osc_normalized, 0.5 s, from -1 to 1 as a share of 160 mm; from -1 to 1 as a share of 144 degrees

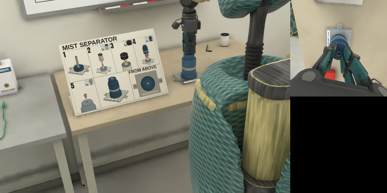R 675 -136 151, 1 0 -100, 98 -22 1, 22. Base. Camera -585 515 700, 83 -27 -49, -35 -94 -6

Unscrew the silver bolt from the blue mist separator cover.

[0.005, -0.001, -0.002, 0.001, 0.002, -0.020, 0.99, 0.000, 0.000, 0.000]
